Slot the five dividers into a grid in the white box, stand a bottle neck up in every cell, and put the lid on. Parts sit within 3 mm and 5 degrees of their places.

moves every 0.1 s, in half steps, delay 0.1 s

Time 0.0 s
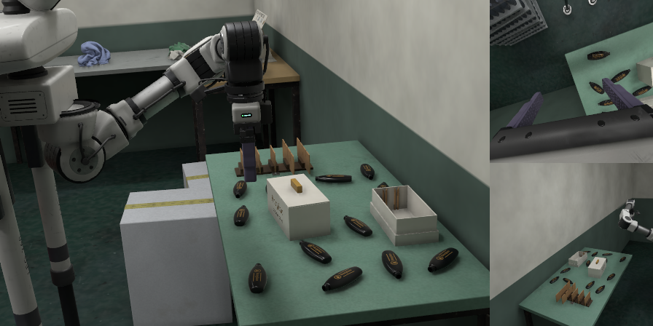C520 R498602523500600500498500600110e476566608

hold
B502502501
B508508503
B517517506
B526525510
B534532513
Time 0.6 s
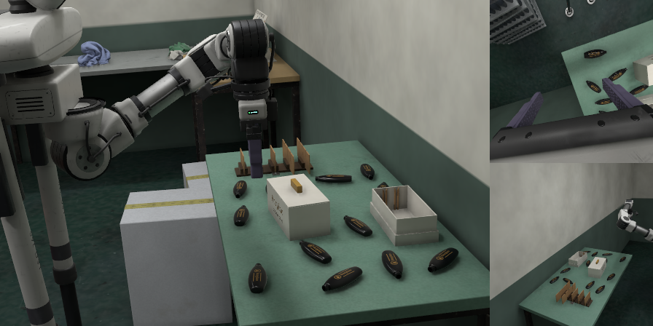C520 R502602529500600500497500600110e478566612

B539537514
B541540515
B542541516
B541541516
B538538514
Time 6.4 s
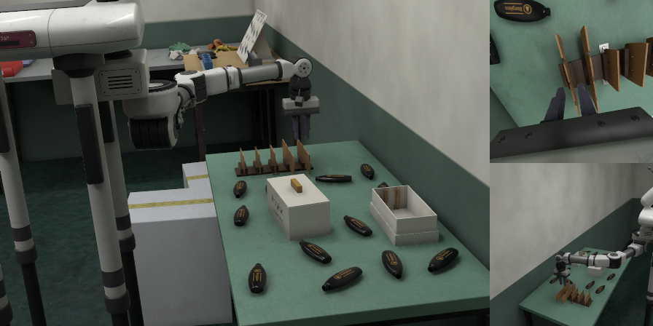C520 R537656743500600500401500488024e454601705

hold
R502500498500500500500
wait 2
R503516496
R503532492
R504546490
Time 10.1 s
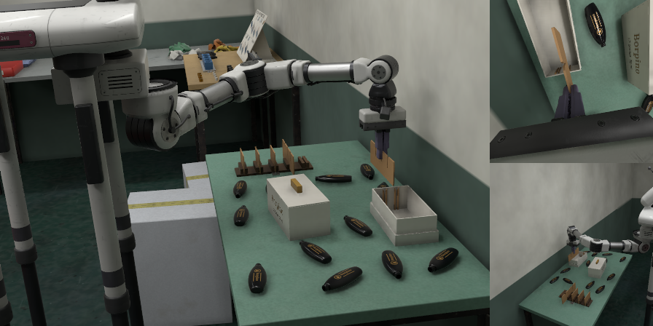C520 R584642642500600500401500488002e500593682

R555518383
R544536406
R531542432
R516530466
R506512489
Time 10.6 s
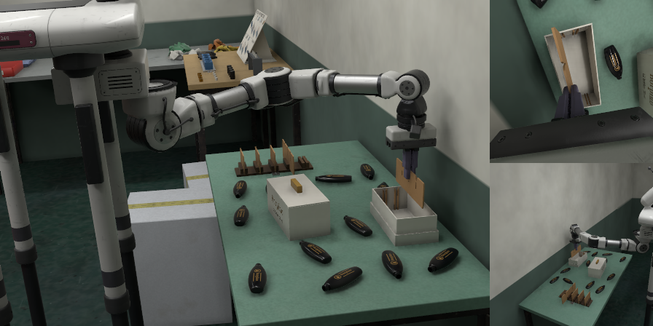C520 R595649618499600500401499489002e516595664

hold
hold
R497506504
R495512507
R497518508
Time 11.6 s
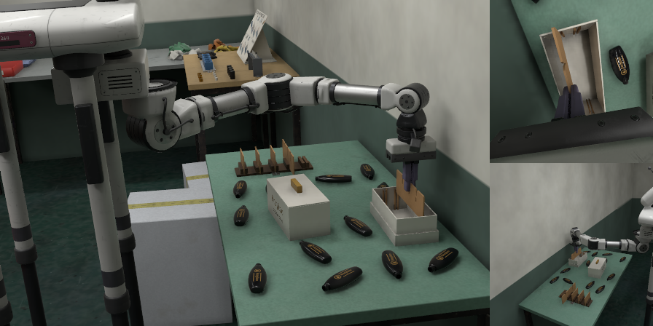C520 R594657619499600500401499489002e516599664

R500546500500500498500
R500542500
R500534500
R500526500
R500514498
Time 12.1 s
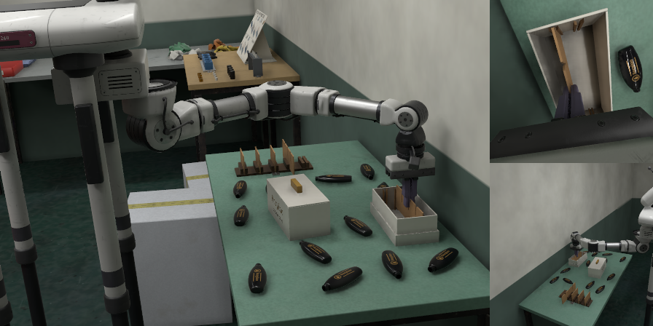C520 R594667619500600500401500489002e516604664

R500508500
hold
R500502500
hold
hold
R500502500500500500512
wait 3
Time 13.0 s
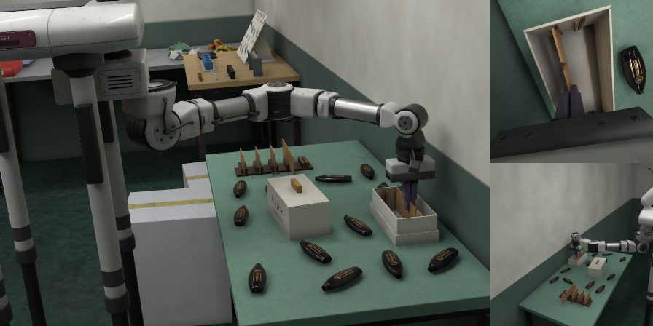C520 R595669619500600500401500489002e516605664

hold
hold
R500486500
R500464500
R494448511
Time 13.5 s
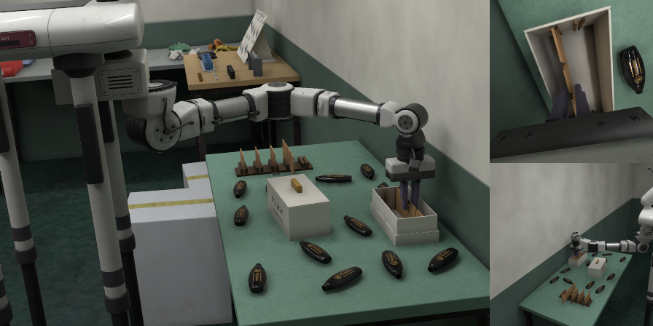C520 R595667619500600500401500489014e516605664

R483444528
R466458559500500502510e462484551
R449476591e444494572
R437492613
R432498621
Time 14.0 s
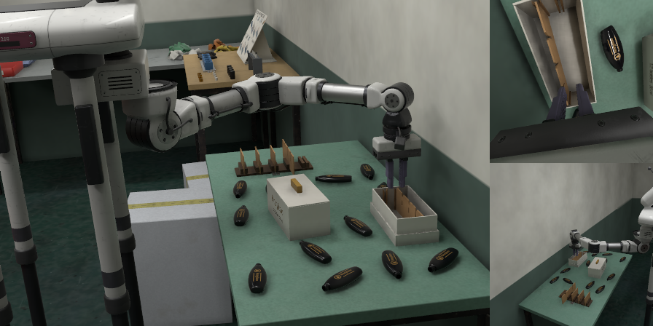C520 R587657633500600500401500489024e509600674

R430500620
R430498620
R430498622500498500500
R430498622
R432498623
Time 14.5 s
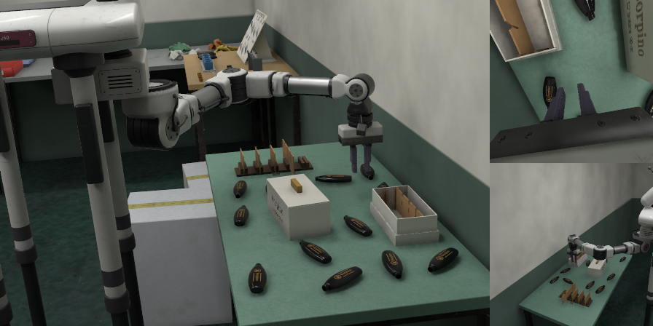C520 R569657664501600500401501489024e486599693

R432498623
R432498623
R430498622e415510527
R430498622e424508520
R430500622
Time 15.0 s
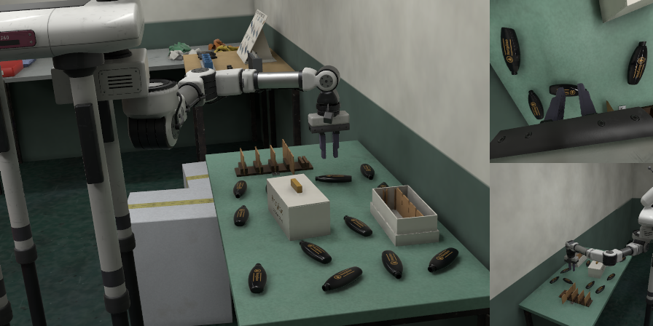C520 R551656695501600500401501489024e463599703

R432498623500498500500
R432498623
R432500621
R432500619
R438498606
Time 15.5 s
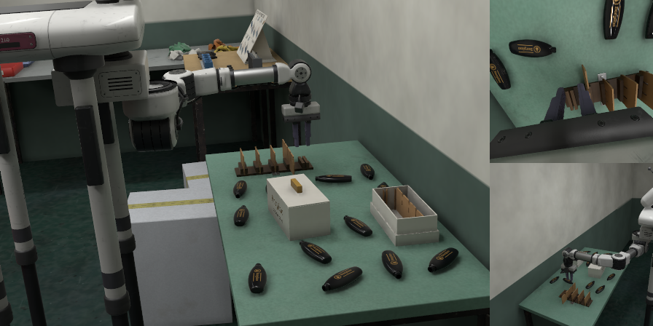C520 R534656726501600499401501488024e446600705

R452498581
R472500548
R489500520
hold
hold
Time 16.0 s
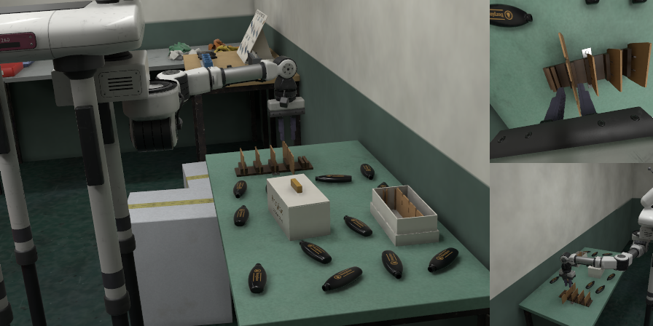C520 R525656740501600499401501488024e441600706

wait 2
R500518500
R500536498
R500548498
R500548500
R500540500
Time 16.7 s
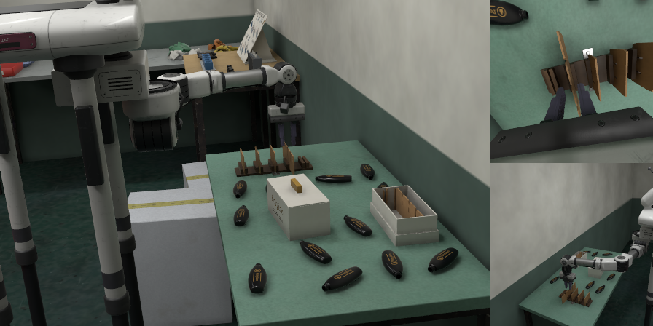C520 R525661740501600500401501488024e441603706

R500528500500500500476
R500512500
hold
hold
hold
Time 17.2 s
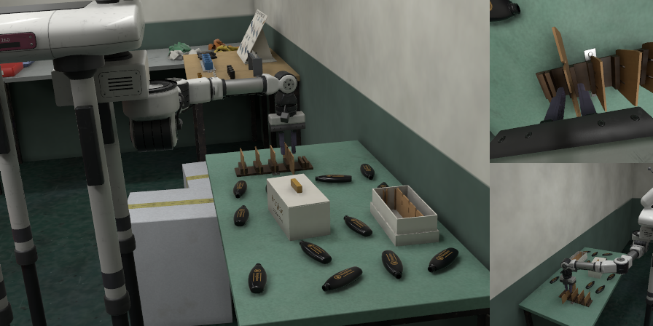C520 R525668740501600500401500488019e441606706

hold
R502498498
R502482498
R503464496
R511450482
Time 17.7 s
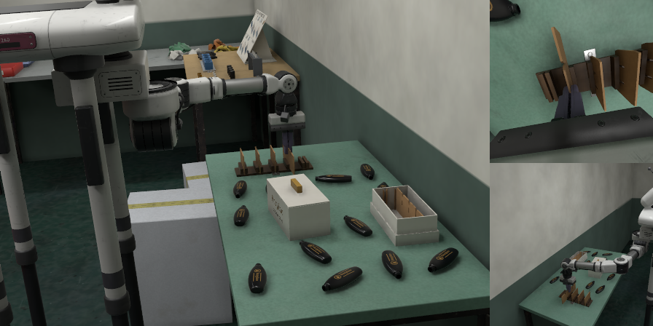C520 R525667740500600499401500488002e441605706

R522448461
R538460425
R551476399
R559488382
R562490378e543496497
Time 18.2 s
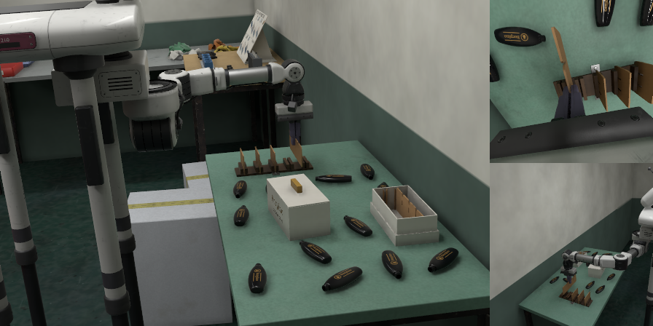C520 R532656727501600500401501488002e444600706

R562488376e556496495
R562488376e562496492
R562490376e565494488
R562488376e574492483
R562488376500502500500e580494478
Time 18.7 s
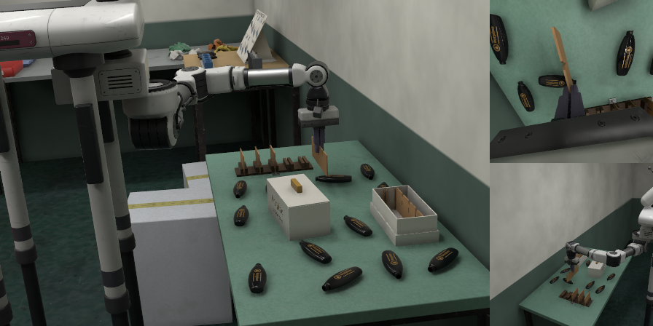C520 R548653695500600500401500488002e458598704

R562488376
R562488378
R562488378
R562488378
R562490376
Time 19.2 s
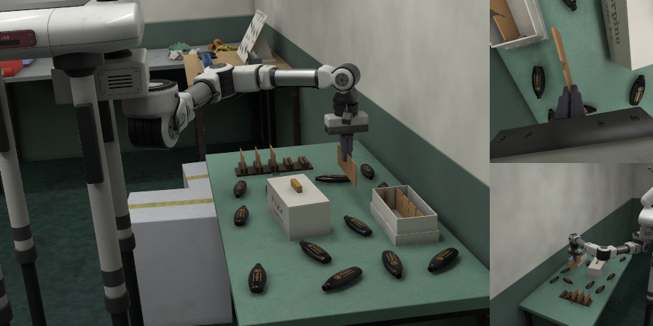C520 R564650664500600500401500488002e479596696

R562490378
R562488378
R562488378
R557492384
R545504406
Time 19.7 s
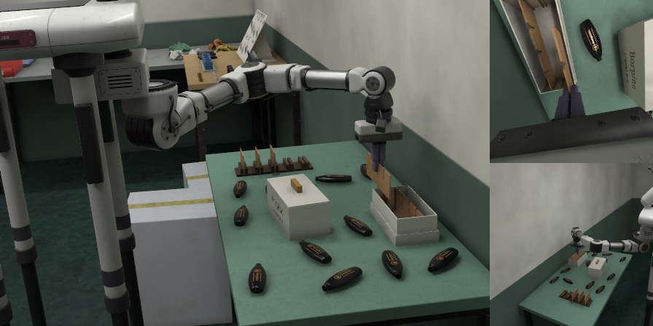C520 R580647633500600500401500489002e502594680

R533514434
R517514468498502500500
R506506489
hold
hold
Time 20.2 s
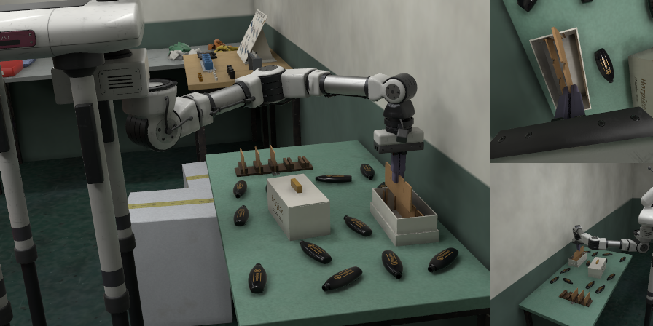C520 R587649618500600499401500489002e512595669

hold
R502508500502500502500
R502516502501500504500
R502522500
R500524500
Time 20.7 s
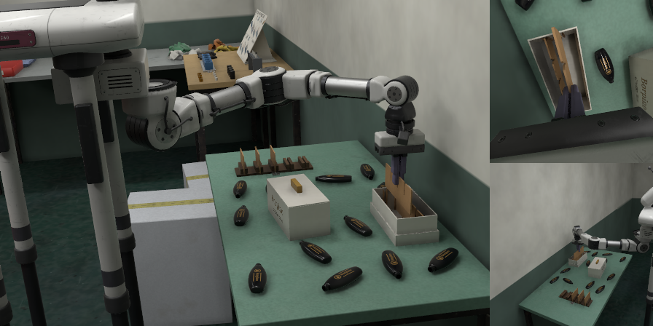C520 R587651619498600500401498489002e512595669

R500528500
R500532502
R500540500
R500546500
R498548500
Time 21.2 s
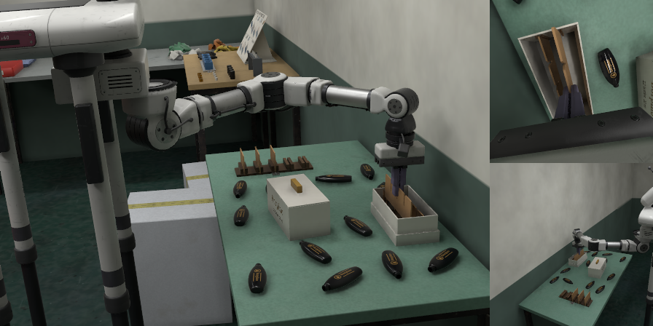C520 R587660619498600500401498489002e513599669

R498544500
R500534500
R500524500
R500514500
R500508500
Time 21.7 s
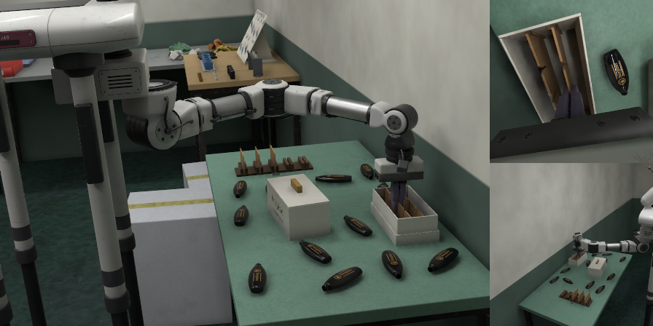C520 R587668619498600500401498489002e513604669

R500506500
hold
hold
R500506500502500500512
hold
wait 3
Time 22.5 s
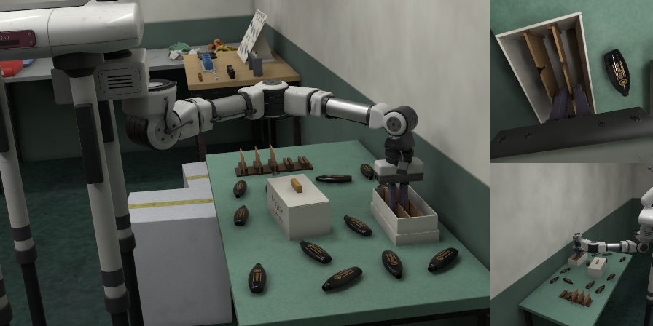C520 R587669619498600500401498489014e513604669

hold
R500486500
R500464500
R494448509
R484446524
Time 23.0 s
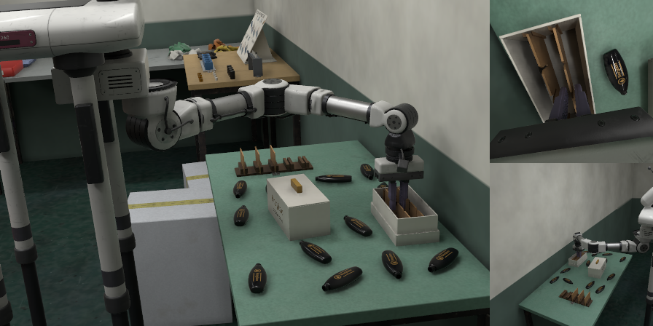C520 R587666619498600500401498489014e513603669

R470458550500500500510
R453476580
R439492600e425500577
R432498609498498500500e414506579
R432498611e411506573
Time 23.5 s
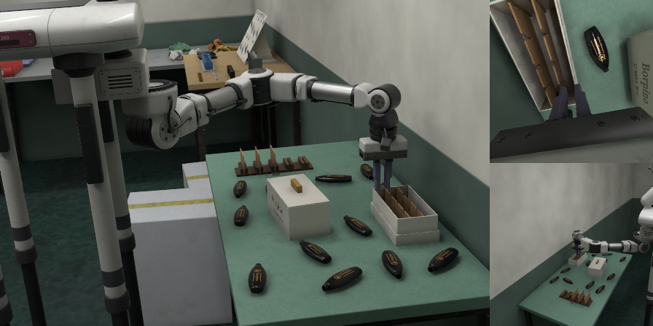C520 R578658633499600501401499489015e502598681

R432498611
R432500611
R432500611
R432496611
R432496611
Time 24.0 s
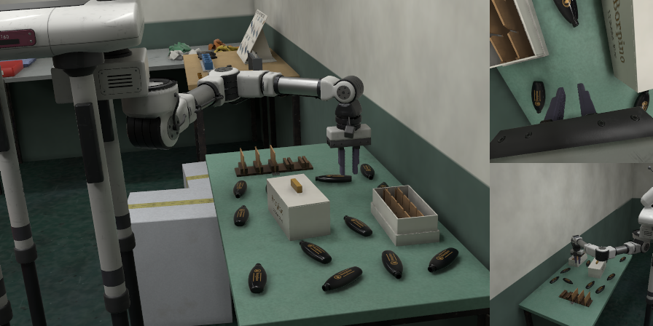C520 R561657661499600500401499489024e478599697

R432498611
R432498611500498500500
R432498611
R432498611
R434498611
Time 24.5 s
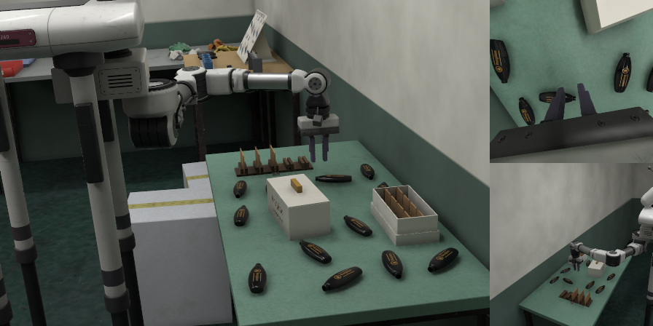C520 R543657689500600499401500488024e454598705

R434498611
R432498611e435506502
R432498611e439506498
R434498611502500498500e446504497
R434496609e454500497
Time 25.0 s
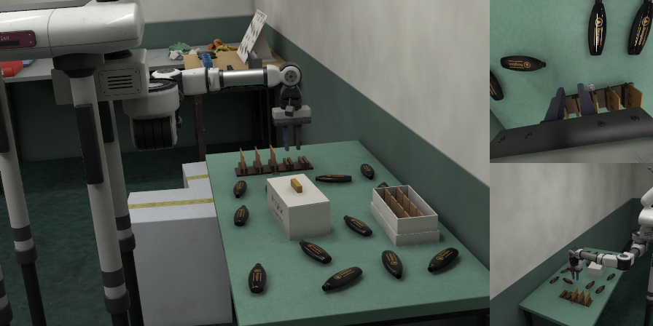C520 R526656717500600499401499488024e436599706

R442496594e468504499
R456500570500498500500e482502499
R475500541e488496498
R487502518e494500499
hold
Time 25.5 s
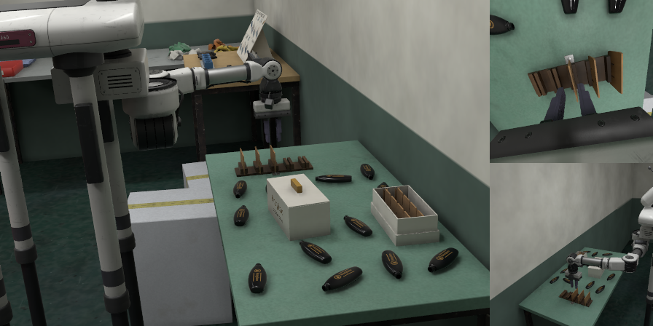C520 R513656738500600499401500487024e429599705

hold
hold
hold
hold
R500518500
R500536500
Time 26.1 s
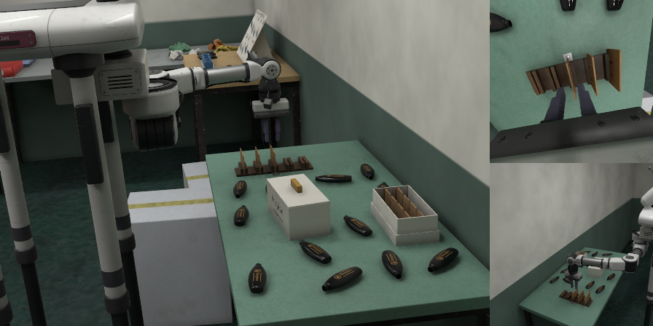C520 R513656739500600500401500487024e428599705

R500550500
R500548500
R500540500
R500528500500500500476
R500514500
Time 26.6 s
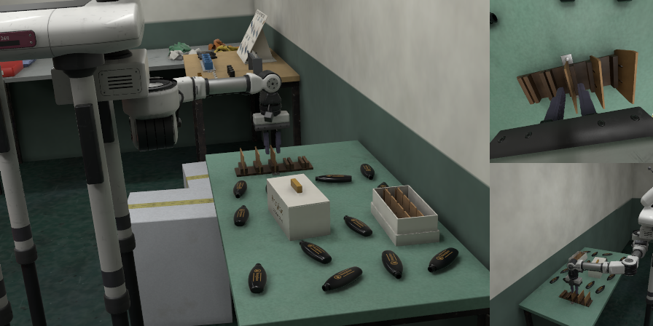C520 R513666739500600500401500487024e428604705

hold
hold
hold
hold
R500498500
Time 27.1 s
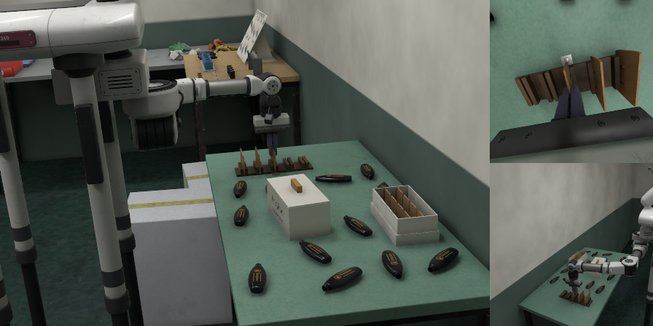C520 R513668739500600500401500487002e429605705

R500482500
R503464496500502500500
R511450483500506500500
R524448463500514500500
R543462434500526500500
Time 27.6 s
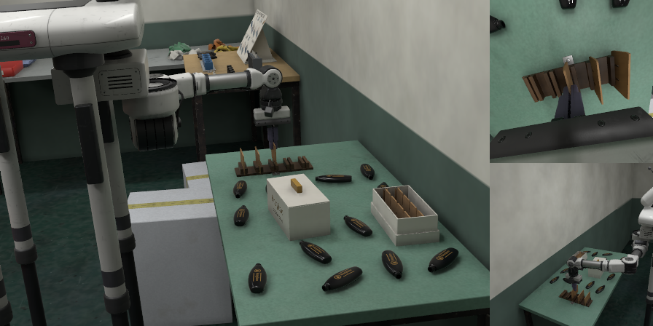C520 R514660737500600500401500490002e429602705

R559480410500534500500
R569488396500540500500
R572490390500542502500
R573490388500542502500
R573490388498542500500
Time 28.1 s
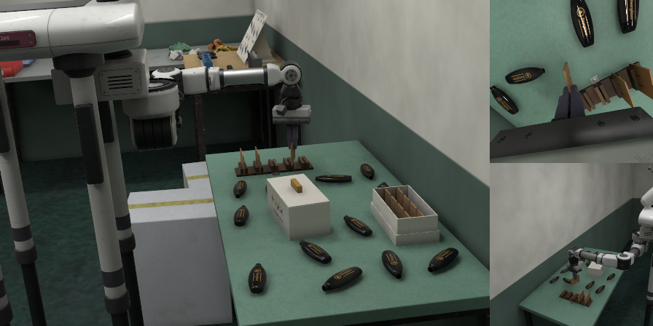C520 R530655713499600500402499522002e438598706

R572490390498542500500
R572490390498542500500e581500491
R572490390500542500500e587502486
R570490390500542500500
R572490390500542500500
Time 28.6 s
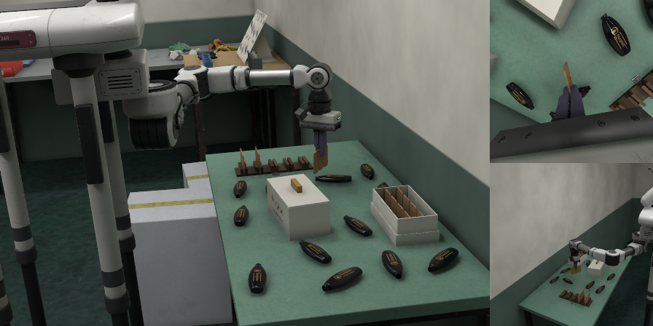C520 R548653685499600500417499556002e458597704

R572490390498542500500
R572490390498542500500
R572490390500542500500
R572490390500542500500
R572490390500542500500
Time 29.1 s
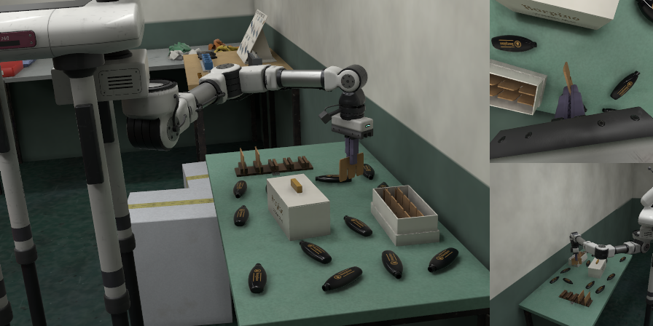C520 R566650657498600500443499582002e482596695

R572490390498542500500
R572490390498542500500
R570492392498540498500
R567494397500538498500
R554504417500532498500
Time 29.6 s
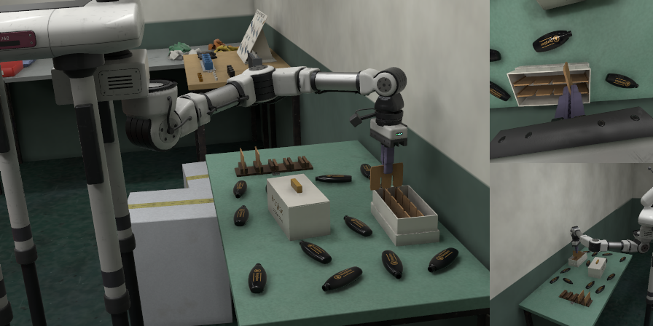C520 R584648629498600500476500597002e505595677

R538514441500522500500
R519514473498512498500
R508506491
R502500502500500500500
hold
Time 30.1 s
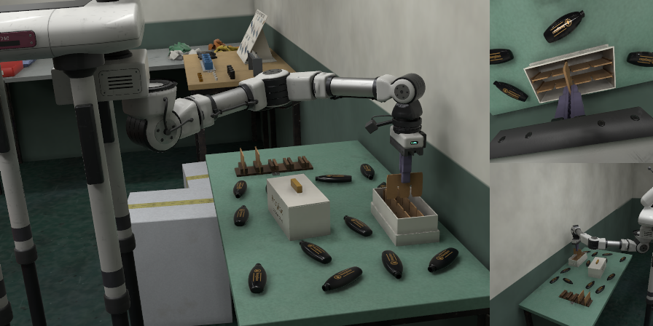C520 R591650619499600500490500600002e514596666

hold
hold
R498506500500500498500
R498514500501500496500
R498520502
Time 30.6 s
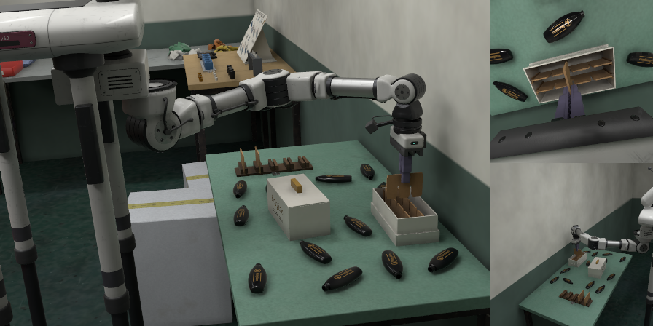C520 R591650619499600500490500599002e515596666

R500522502
R500526500
R500532498
R500540498
R500546500
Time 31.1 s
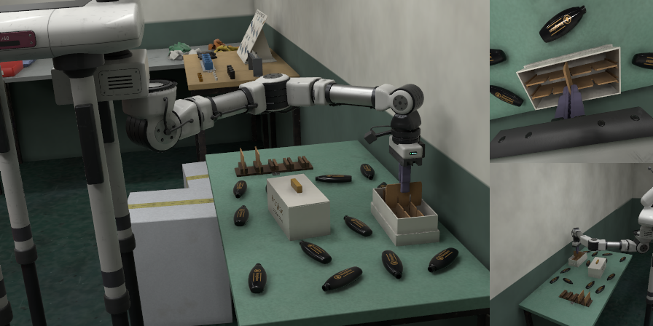C520 R591657619500600500490500599002e514599667

R500548500
R500544500
R500534500
R500524500
R500514500
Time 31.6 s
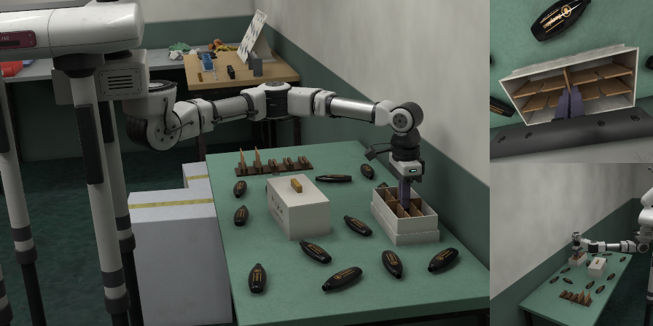C520 R591668619500600500490500599002e514605667

R500508500
R500504500
hold
hold
R500504500500500500512
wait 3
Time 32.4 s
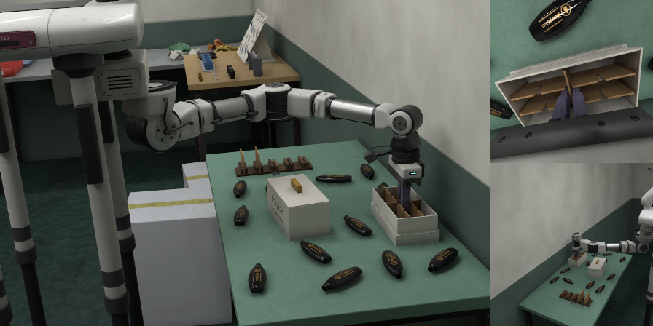C520 R591669619500600500490500599013e514606667

R500500500
hold
R500488500
R500466500
R492448509500496500500
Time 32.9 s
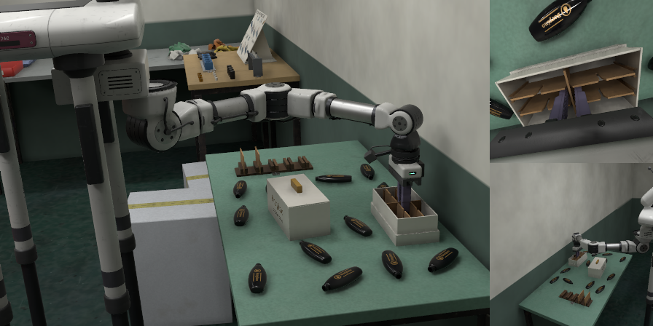C520 R591668619500600500490500599014e514606667

R480444525500490500500
R462456551500480500510
R441476580500470500500
R425492599500462500500e417504588
R418500608498458500500e405504588
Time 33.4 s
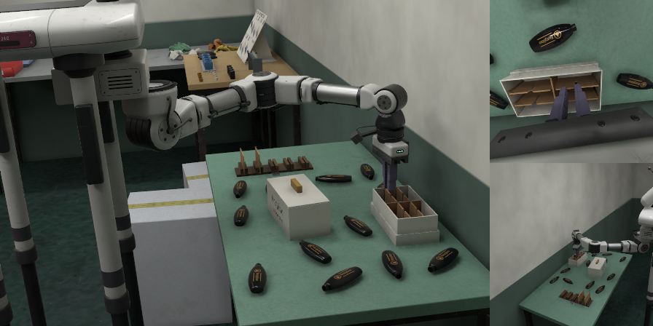C520 R582658631500600500474500597014e507599676

R416500608498458502500e402504579
R416498608500458502500
R418496608500458502500
R415502610500458502500
R417498610500458502500
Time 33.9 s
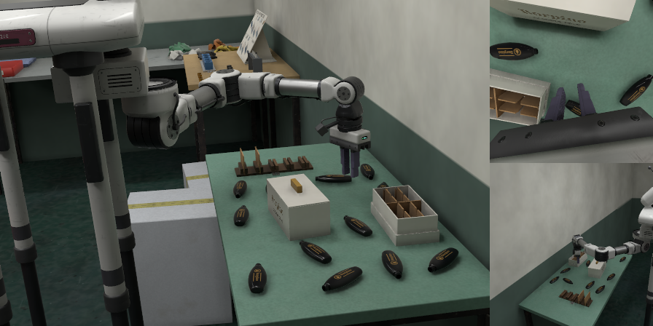C520 R561657658500600500441501580024e481600696

R416498608500458500500
R416498608500458500500
R418498608500458502500
R418498608500458502500
R418498608502458502500
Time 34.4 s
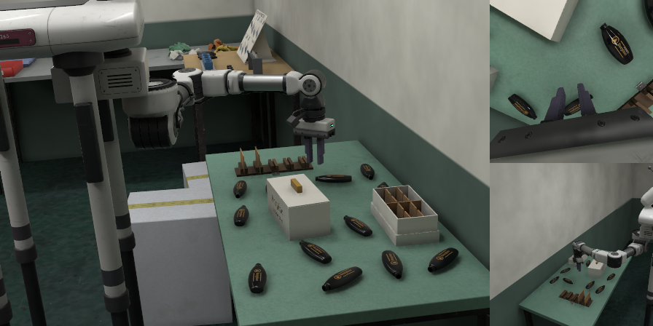C520 R540657686500600499415501553024e453599705

R416498608502458500500
R418498608500458500500e413506498
R418498608500458500500
R418498608500458500500
R418496608502460500500
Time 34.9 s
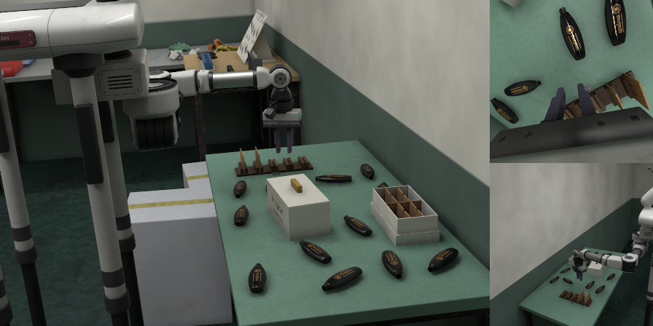C520 R519656713501600500402501519024e430600705

R418498606500460500500
R428498594500464502500
R446500570500472502500
R469500542502484500500
R487500518
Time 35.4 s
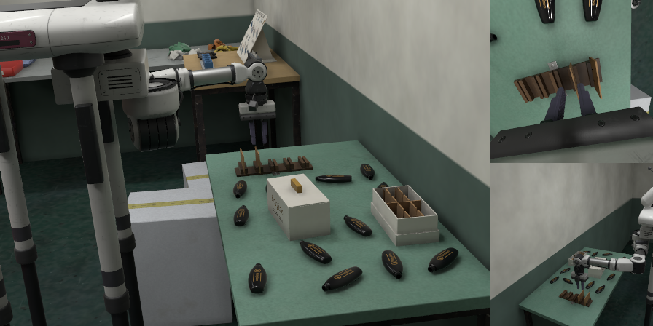C520 R501656736500600499401500489024e417599703

hold
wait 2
R500500500
R500510500
R500526500
R500542500
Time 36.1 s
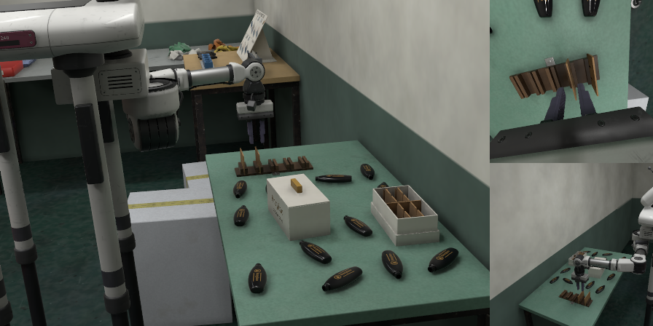C520 R501656737501600500401501488024e416599703

R500548500
R500544500
R500534498500498500500
R500520500500498500476
R500508500
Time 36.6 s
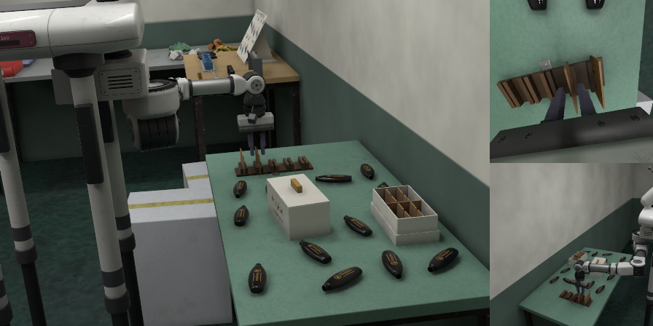C520 R501667737500600500401500487024e416604703

R500502500
hold
hold
hold
R500490500
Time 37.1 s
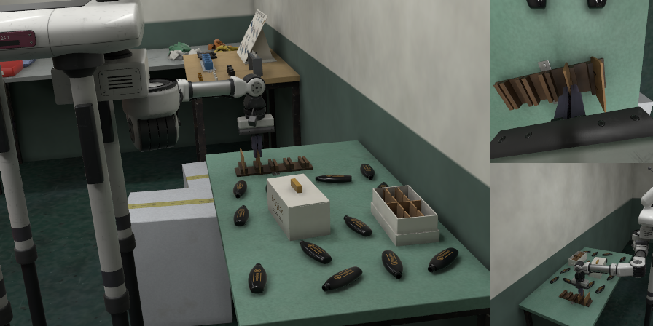C520 R500668737500600500401500487002e416605703

R500472500
R506454491500504500500
R516446476500510500500
R537452449500518500500
R557468422500526502500
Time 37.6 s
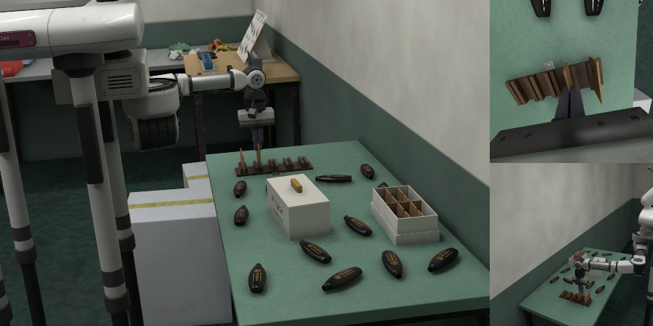C520 R502660735501600500401501490002e417601703

R571480400500534502500e543492509
R576484393500538500500e553500511
R576486391498540500500
R576484391498538500500
R576486391500538500500
